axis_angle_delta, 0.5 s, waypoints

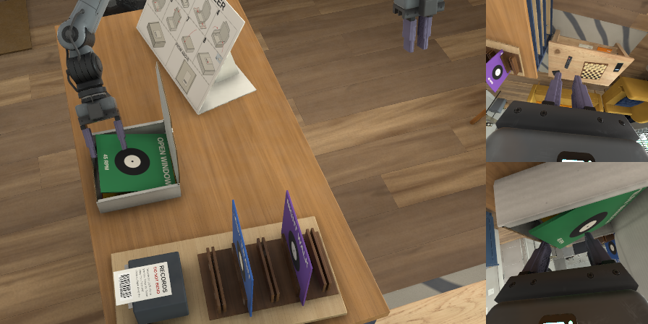R 292 -481 71, 77 3 -64, 5 99 11, 66. L 428 227 341, 34 0 -94, 0 100 0, 23. Base. Camera 1217 -434 1181, -57 19 -80, 31 95 1

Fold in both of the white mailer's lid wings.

right position: -0.1 -0.4 2.7; rotation: 0.56 0.13 -0.82 0.1
left position: 0.0 0.0 0.0
base: 0.0 0.0 0.0
